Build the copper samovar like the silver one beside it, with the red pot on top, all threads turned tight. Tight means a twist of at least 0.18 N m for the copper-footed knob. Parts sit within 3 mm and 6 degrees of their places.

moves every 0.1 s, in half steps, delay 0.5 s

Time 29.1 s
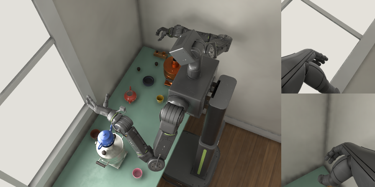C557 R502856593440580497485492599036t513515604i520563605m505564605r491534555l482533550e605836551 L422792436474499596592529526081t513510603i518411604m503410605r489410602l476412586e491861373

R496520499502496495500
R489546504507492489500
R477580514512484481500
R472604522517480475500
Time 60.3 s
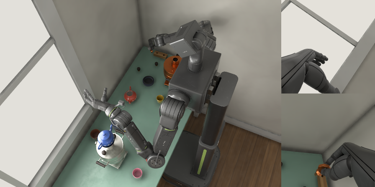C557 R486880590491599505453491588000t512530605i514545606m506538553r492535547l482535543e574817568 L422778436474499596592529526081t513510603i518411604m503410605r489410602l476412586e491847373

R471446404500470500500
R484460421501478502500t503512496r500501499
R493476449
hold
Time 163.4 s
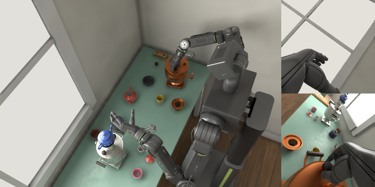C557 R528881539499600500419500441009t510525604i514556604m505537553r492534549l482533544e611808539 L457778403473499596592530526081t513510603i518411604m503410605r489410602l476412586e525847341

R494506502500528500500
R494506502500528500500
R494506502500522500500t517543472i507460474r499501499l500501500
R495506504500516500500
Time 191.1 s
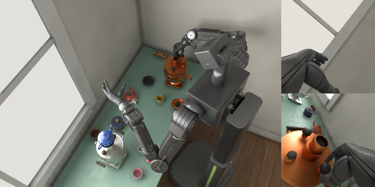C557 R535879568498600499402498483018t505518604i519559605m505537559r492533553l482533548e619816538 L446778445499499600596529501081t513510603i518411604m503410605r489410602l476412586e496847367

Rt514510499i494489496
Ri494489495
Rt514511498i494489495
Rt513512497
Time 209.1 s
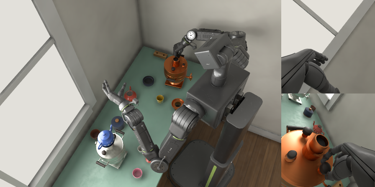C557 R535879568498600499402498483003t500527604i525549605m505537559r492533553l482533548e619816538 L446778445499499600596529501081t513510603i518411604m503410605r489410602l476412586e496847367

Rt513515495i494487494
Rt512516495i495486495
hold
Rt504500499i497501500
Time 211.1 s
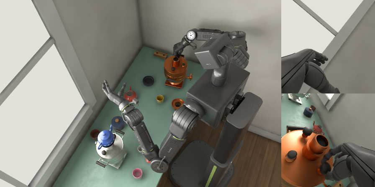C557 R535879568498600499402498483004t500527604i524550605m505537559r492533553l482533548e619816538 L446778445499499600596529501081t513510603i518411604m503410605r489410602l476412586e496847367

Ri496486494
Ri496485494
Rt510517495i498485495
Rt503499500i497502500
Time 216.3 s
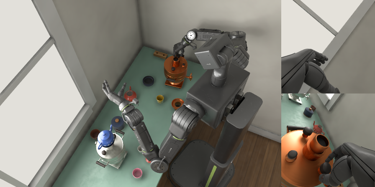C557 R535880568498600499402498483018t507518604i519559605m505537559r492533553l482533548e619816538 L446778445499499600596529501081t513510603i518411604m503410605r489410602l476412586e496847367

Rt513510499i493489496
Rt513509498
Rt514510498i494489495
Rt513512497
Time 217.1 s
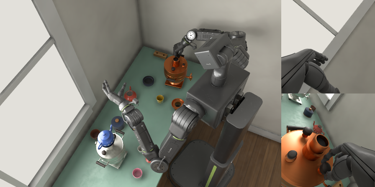C557 R535880568498600499402498483006t502524605i523550606m505537559r492533553l482533548e619816538 L446778445499499600596529501081t513510603i518411604m503410605r489410602l476412586e496847367

Rt510517494
Rt503499500i497502500
Rt501496500i498504500
Rt500496500i499505500
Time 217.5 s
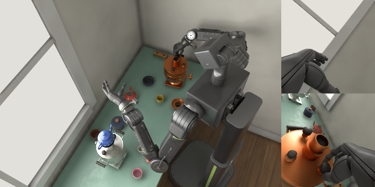C557 R535880568498600499402498483011t508522605i517554606m505537559r492533553l482533548e619816538 L446778445499499600596529501081t513510603i518411604m503410605r489410602l476412586e496847367

Rt496497500i504503500
Rt490501500i509500500
Rt486505500i513495500
Rt488507500i512493500
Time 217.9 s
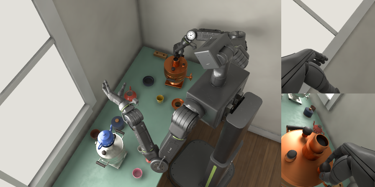C557 R535880568498600499402498483015t512520605i513557605m505537559r492533553l482533548e619816538 L446778445499499600596529501081t513510603i518411604m503410605r489410602l476412586e496847367

Rt495509499i505491499
Rt505513499i497488498
Rt512516498i492485495
Rt515510499i493488496
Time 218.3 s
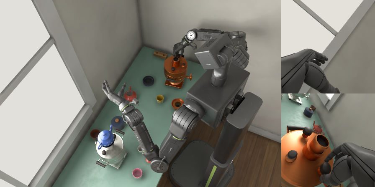C557 R535880568498600499402498483016t503519605i521558606m505537559r492533553l482533548e619816538 L446778445499499600596529501081t513510603i518411604m503410605r489410602l476412586e496847367

hold
Rt513509498i493489495
Rt513511497
Rt513513496i493488494
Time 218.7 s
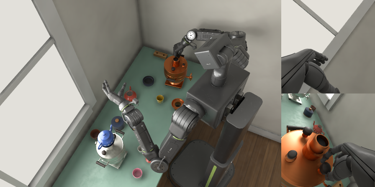C557 R535880568498600499402498483003t499527604i525549605m505537559r492533553l482533548e619816538 L446778445499499600596529501081t513510603i518411604m503410605r489410602l476412586e496847367

Ri494488494
Rt513515495
Ri496486495
Ri497485495
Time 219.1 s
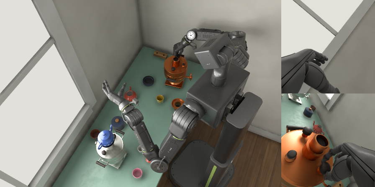C557 R535880568498600499402498483007t503524605i523551605m505537559r492533553l482533548e619816538 L446778445499499600596529501081t513510603i518411604m503410605r489410602l476412586e496847367

Rt504500500i495501500
Rt503497500i497503500
Rt502495500i499505500
Rt499497500i502503500
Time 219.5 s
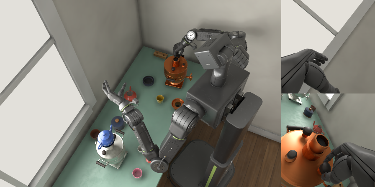C557 R535880568498600499402498483011t508522604i517554605m505537559r492533553l482533548e619816538 L446778445499499600596529501081t513510603i518411604m503410605r489410602l476412586e496847367

Rt493499500i508501500
Rt487504500i512497500
Rt486507499i513494499
Rt491508499i508492499
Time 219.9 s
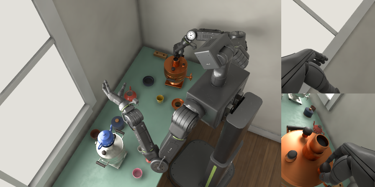C557 R535880568498600499402498483016t512519605i513558606m505537559r492533553l482533548e619816538 L446778445499499600596529501081t513510603i518411604m503410605r489410602l476412586e496847367

Rt501511499i500490498
Rt509514499i493486497
Rt512515498i491485495
Rt514510499i494489496
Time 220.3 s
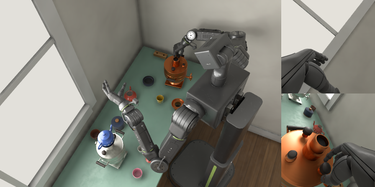C557 R535880568498600499402498483014t501520605i524556605m505537559r492533553l482533548e619816538 L446778445499499600596529501081t513510603i518411604m503410605r489410602l476412586e496847367

Ri494489496
Rt514511498i494489495
Rt513512497
Rt514513496i494488495
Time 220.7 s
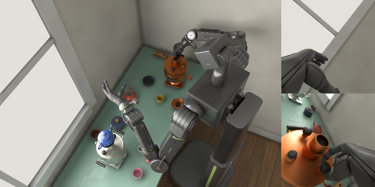C557 R535880568498600499402498483004t499527604i524549605m505537559r492533553l482533548e619816538 L446778445499499600596529501081t513510603i518411604m503410605r489410602l476412586e496847367

Rt513515495i494487494
Rt513516495
hold
Ri499485495
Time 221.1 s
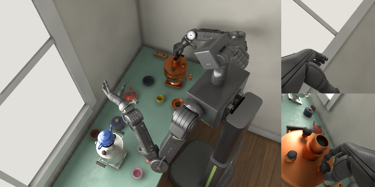C557 R535879568498600499402498483008t503524605i522551605m505537559r492533553l482533548e619816538 L446778445499499600596529501081t513510603i518411604m503410605r489410602l476412586e496847367

Rt503499499i498502500
Rt502496499i498505500
R501500497t500496499i500505500
Rt495498500i505503500
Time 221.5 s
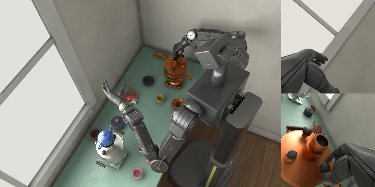C557 R535880568498600499402498483012t510521605i515554605m505537559r492533553l482533548e619816538 L446778445499499600596529501081t513510603i518411604m503410605r489410602l476412586e496847367

Rt489501500i511499500
Rt486505500i514494500
Rt489508500i511492500
Rt497510500i503491499
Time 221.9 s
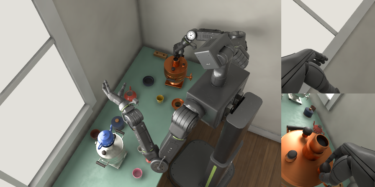C557 R535880568498600499402498483017t513518604i513558605m505537559r492533553l482533548e619816538 L446778445499499600596529501081t513510603i518411604m503410605r489410602l476412586e496847367

Rt506513499i495487497
Rt512515498i491484495
Rt514510499i493488496
hold
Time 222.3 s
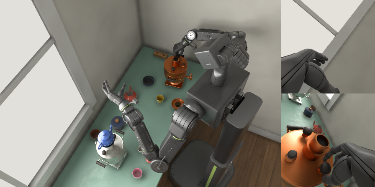C557 R535880568498600499402498483012t499521604i527555606m505537559r492533553l482533548e619816538 L446778445499499600596529501081t513510603i518411604m503410605r489410602l476412586e496847367

Rt513510498i493489495
Rt513511497
Rt513513496i492489494
Rt514514495
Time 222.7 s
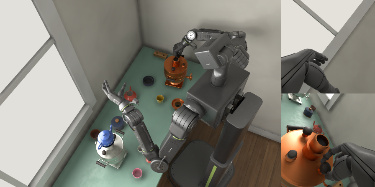C557 R535880568498600499402498483003t500527604i525548605m505537559r492533553l482533548e619816538 L446778445499499600596529501081t513510603i518411604m503410605r489410602l476412586e496847367

Ri494487494
Rt512516495
Ri498485495
Rt503500500i497501500
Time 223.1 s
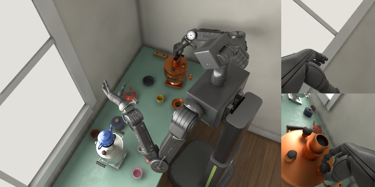C557 R535880568498600499402498483008t503524604i522551605m505537559r492533553l482533548e619816538 L446778445499499600596529501081t513510603i518411604m503410605r489410602l476412586e496847367

Rt502497500i498504500
Rt501496500i499505500
Rt498497500i503503500
Rt491500500i508500500
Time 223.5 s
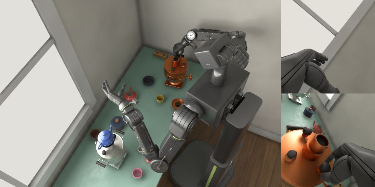C557 R535880568498600499402498483012t511521605i515554605m505537559r492533553l482533548e619816538 L446778445499499600596529501081t513510603i518411604m503410605r489410602l476412586e496847367

Rt486504500i513496500
Rt486507499i513493499
Rt493508499i507492499
Rt503512499i498489498
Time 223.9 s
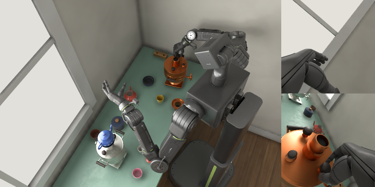C557 R535880568498600499402498483018t512518605i513559605m505537559r492533553l482533548e619816538 L446778445499499600596529501081t513510603i518411604m503410605r489410602l476412586e496847367

Rt511515498i492485496
Rt512515498i491485495
Rt514510499i494489496
Ri494489496
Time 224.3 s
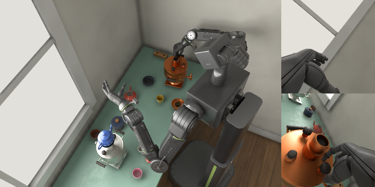C557 R535880568498600499402498483009t497523604i528553605m505537559r492533553l482533548e619816538 L446778445499499600596529501081t513510603i518411604m503410605r489410602l476412586e496847367

Rt514510498i494489495
Rt513512497i493489495
Rt514513496i493488494
Rt513514495i494487494
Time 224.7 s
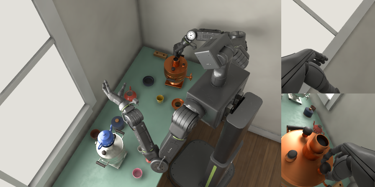C557 R535880568498600499402498483003t500527604i524549605m505537559r492533553l482533548e619816538 L446778445499499600596529501081t513510603i518411604m503410605r489410602l476412586e496847367

Rt512516494
Rt511517494i497485494
Ri499485495
Rt503498500i497503500
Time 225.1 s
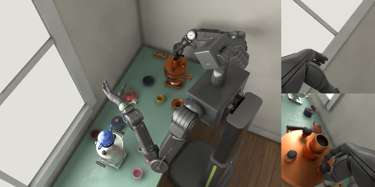C557 R535880568498600499402498483009t504523605i520552606m505537559r492533553l482533548e619816538 L446778445499499600596529501081t513510603i518411604m503410605r489410602l476412586e496847367

Rt501495500i499505500
Rt499496500i501505500
Rt493498500i506502500
Rt488502500i512498500
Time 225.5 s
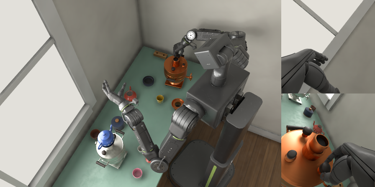C557 R535880568498600499402498483012t512521604i513554605m505537559r492533553l482533548e619816538 L446778445499499600596529501081t513510603i518411604m503410605r489410602l476412586e496847367

Rt486506500i514494500
Rt490508500i509493500
Rt499510500i501490499
Rt508514499i494486497
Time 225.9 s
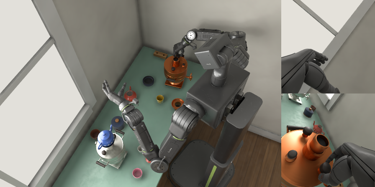C557 R535880568498600499402498483018t511517604i515559605m505537559r492533553l482533548e619816538 L446778445499499600596529501081t513510603i518411604m503410605r489410602l476412586e496847367

Rt512516497i491484494
Rt514510499i493489496
Rt514510498
Ri494489495
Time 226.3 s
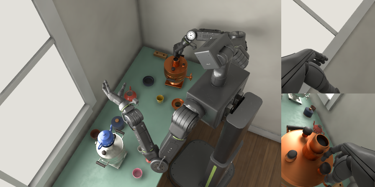C557 R535880568498600499402498483008t498524605i527552605m505537559r492533553l482533548e619816538 L446778445499499600596529501081t513510603i518411604m503410605r489410602l476412586e496847367

Rt513512497
Rt513513496i494488494
Rt513514495i494487494
Rt512515495
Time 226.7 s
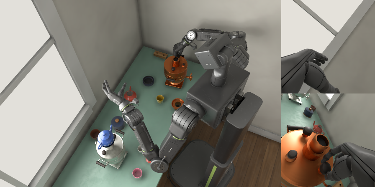C557 R535880568498600499402498483006t502525605i524550605m505537559r492533553l482533548e619816538 L446778445499499600596529501081t513510603i518411604m503410605r489410602l476412586e496847367

Rt511516494i496485494
Ri498485495
Rt503499500i497502500
Rt501496500i499505500
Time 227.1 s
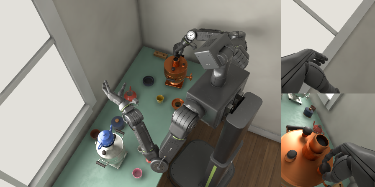C557 R535880568498600499402498483010t506522605i519553605m505537559r492533553l482533548e619816538 L446778445499499600596529501081t513510603i518411604m503410605r489410602l476412586e496847367

Ri500505500
Rt496497500i504503500
Rt490501500i510499500
Rt486505500i514495500
